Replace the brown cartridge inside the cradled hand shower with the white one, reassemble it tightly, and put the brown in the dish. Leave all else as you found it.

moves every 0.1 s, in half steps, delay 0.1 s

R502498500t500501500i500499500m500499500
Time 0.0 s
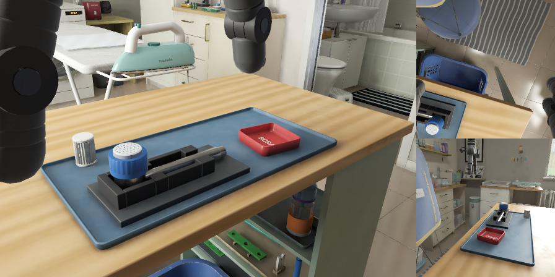C525 R494512296500600500440500420152t500408677i515590678m485590678e547411395

R498502509500504500500t500509500i500491500m500491500
R493510522502508500500t500512500i500488500m500488500
R485520547502516500500t500511499i500489499m500489499
R479530571500526500500t500508499i500490499m500490499
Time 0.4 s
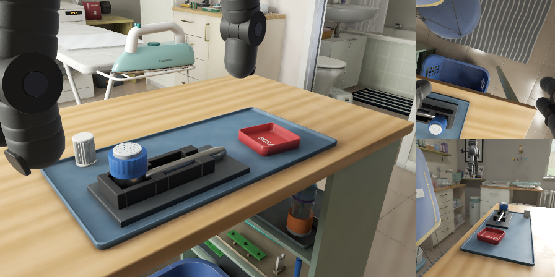C525 R493513299500600500437500423138t500419677i515579679m485579679e546411396

R472536587500532500500t500506500i500489500m500489500e494530574
R470538594500534502500t500506500i500488500m500488500e503522569
R472540594500534502500t500506500i500488500m500488500e520502557
R471538592500534500500t500507500i500488500m500488500e520504555
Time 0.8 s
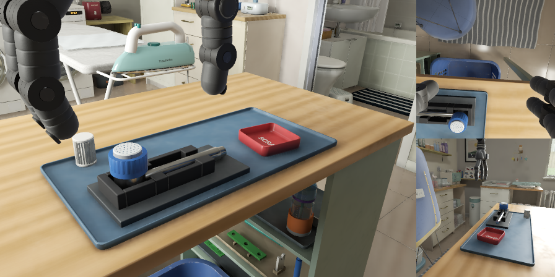C525 R486523321500600500418500442113t500428677i515564678m485564678e547416413

R471538592502534500500t500508500i500488500m500488500e509520560
R468540595502534501500t500509500i500488500m500488500e500534564
R468540595502534501500t500509500i500488500m500488500e501534562
R470540594500534500500t500509500i500490500m500490500e503534561
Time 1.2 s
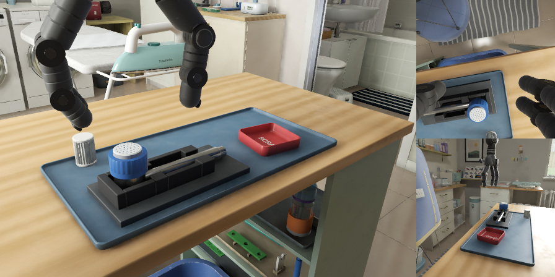C525 R480530339500600500408500462091t500437677i515551678m485551678e548420423

R472536587500532500500t500509500i500495500m500495500
R472532579502528501500t500510500i500497500m500497500
R478526561502522501500t500511500i500498500m500498500
R485518541502516501500t500503500i500496500m500496500
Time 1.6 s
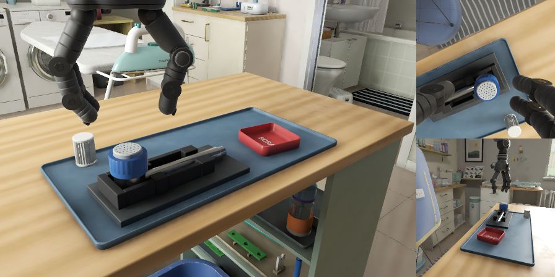C525 R473539359500600499401500485070t500451677i515544678m485544678e548429437

R493508520502510501500t500512498i500488498m500488498
R500502506t500504500i500498500m500498500
Rt500514498i500493499m500493499
Rt500498501i500506501m500506501
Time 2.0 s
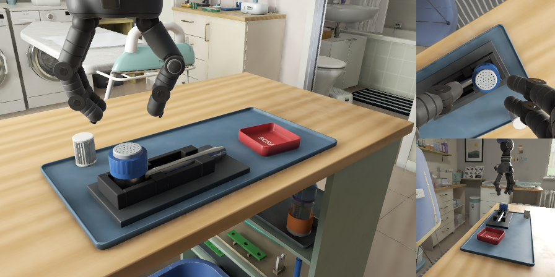C525 R472540362500600500401500489055t500460676i515537677m485537677e549430439

hold
hold
R499498496
R500496494
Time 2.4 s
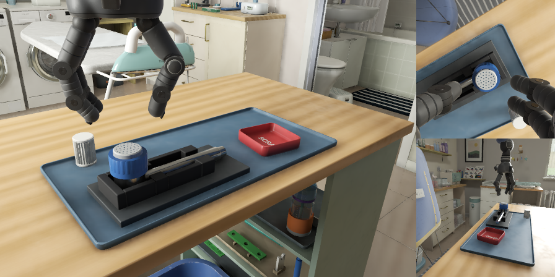C525 R472540362500600500401500489062t500457677i515542678m485542678e549430439

hold
R501498496
hold
hold
R500512500500506500500t500501500i500499500m500499500
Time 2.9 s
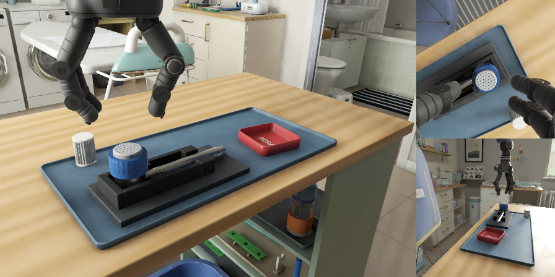C525 R472540362500600500401500489063t500456677i515542678m485542678e549430438

R500526502500512500500e490518509
R501538504500518500500e485524514
R501544504500520500500e482530517
R501548504500522500500e480536517
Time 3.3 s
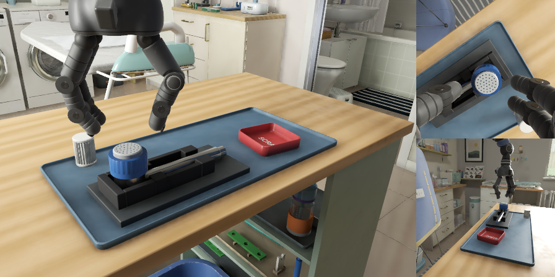C525 R472546363500600500400500499062t500457677i515541678m485541678e547432440

R500548502500520500500e481536515
R500544500e482532511
R501540498t500505500i500496500m500496500e484528508
R501528498500500500500i500495500m500495500e487520507
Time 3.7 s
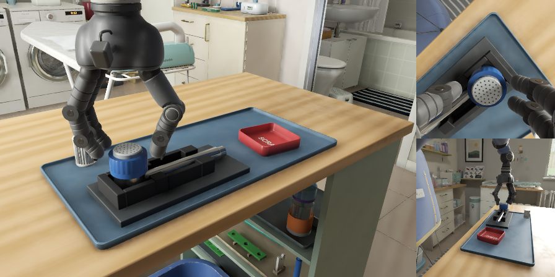C525 R472558364500600500400500510060t500458677i515541678m485541678e542440443

R501516498t500506500i500495500m500495500
R500506498500498500500t500506500i500495500m500495500
R500500498500496500500t500506500i500495500m500495500
R500496498500496500500t500502500i500495500m500499500
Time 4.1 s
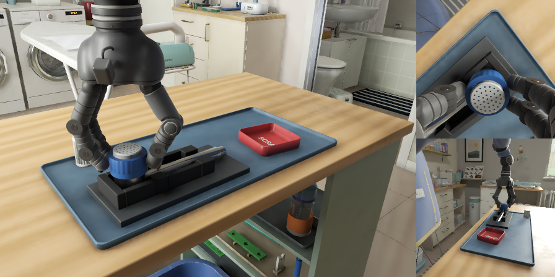C525 R472560364501600500400501509049t500464677i515536678m485536678e541442443

Rt500507498i500496499m500496499
Rt500519494i500487496m500486496
Rt500530489i500479493m500478493
R501498496t500531488i500476493m500475493
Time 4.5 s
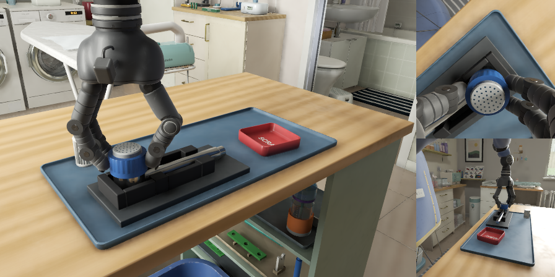C525 R472560364501600500400501508045t500467676i515534678m485534678e541442443

R501498496500496500500t500531488i500476493
R500498498500474500500m500475493
R500498498500452500500
R501496498500440500500e507482488
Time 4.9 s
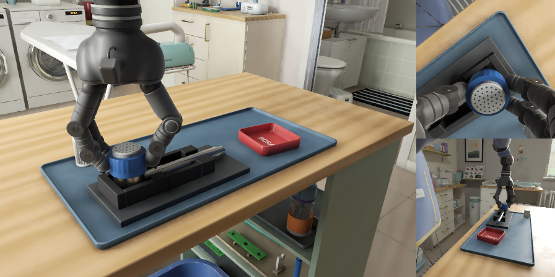C525 R472560364501600500400500490044t500467676i515533678m485534678e541441443

R501496498500442500500
R501498498500464500500
hold
R500498498500498500500
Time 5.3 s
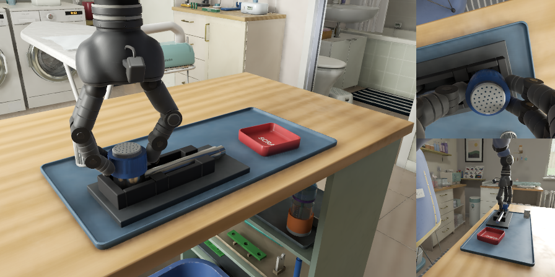C525 R472560364500600500407500463044t500467676i515533678m485534678e543438441

hold
hold
R501496496502480500500
R501496498502456500500e503486489
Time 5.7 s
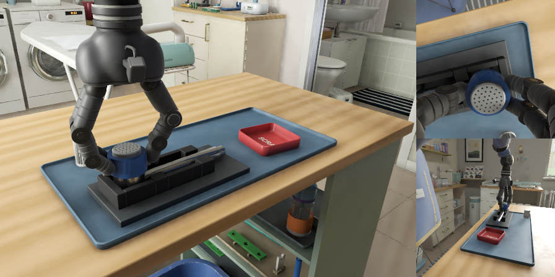C525 R472560364500600500408500462044t500467676i515533678m485534678e543438441

R500496498500430500500
R500498500500410500500e510474483
R500498500500402500500
R500496498500400500500e511470477
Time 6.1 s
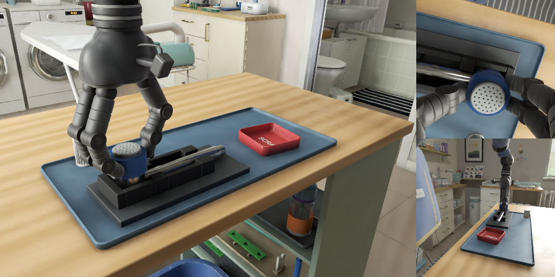C525 R472560364500600500449500414044t500467676i515533678m485534678e545432437

R500496498500400500500
R500496498500398500500e510472473
R500498498500398500500
R498498499500400500500e509472471
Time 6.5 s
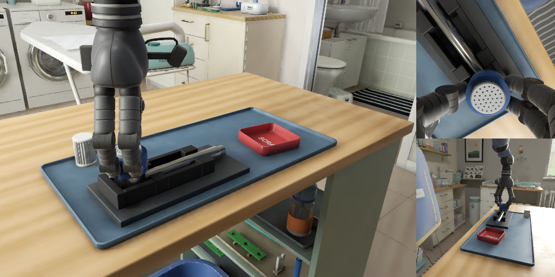C525 R472560364500600500521500402044t500467676i515533678m485534678e547426432

R498496499500400500500
R500496498500400502500
R499498496500400502500e508474467
R499496496500400500500
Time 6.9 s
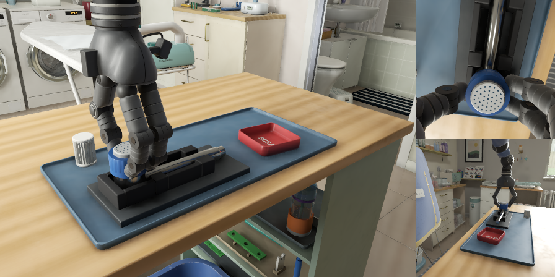C525 R471560364500600500581500442044t500467676i515533678m485534678e550420426

R499496496500398500500e509472463
R499496496500396500500
R501496496500396500500
R501496496500396500500e511476460
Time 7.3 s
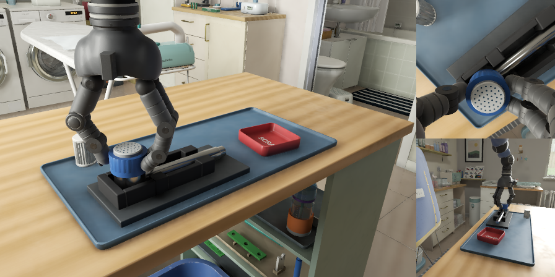C525 R471560364500600500599500514044t500467676i515533678m485534678e552414418

R499498496500396502500
R501498496500394502500e509474454
R501496496500394500500
R501496498500394500500e510478456
